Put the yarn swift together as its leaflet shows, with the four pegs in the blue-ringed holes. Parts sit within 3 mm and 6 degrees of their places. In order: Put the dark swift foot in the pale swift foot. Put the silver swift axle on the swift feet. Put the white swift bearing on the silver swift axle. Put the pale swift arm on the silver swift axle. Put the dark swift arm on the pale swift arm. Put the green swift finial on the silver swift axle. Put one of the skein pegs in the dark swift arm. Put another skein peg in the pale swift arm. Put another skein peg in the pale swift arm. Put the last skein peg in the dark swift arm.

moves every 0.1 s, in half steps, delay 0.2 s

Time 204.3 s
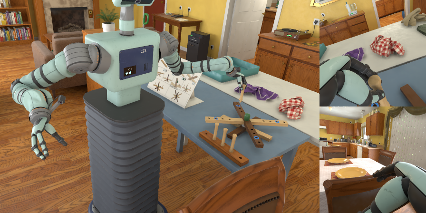C528 R428622408566566463476472407081t513490603i518589604m503590605e361618502 L636650611535588469430502428009t513472604i520451605m505450605e536629630

L504528516
L501508503
hold
hold
hold
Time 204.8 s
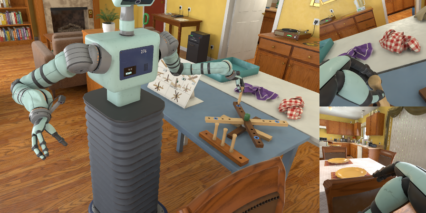C528 R428622408566566463476472407081t513490603i518589604m503590605e361618502 L638657619536589471434503425009t513472604i520451605m505450605e535630629

hold
L501496496
L502496494
hold
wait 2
L501512498
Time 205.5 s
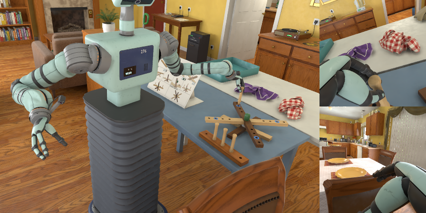C528 R428622408566566463476472407081t513490603i518589604m503590605e361618502 L638657618536589471434503425009t513472604i520451605m505450605e535631629

L501524498
L501524498
L501520498
L501516498
L501512498
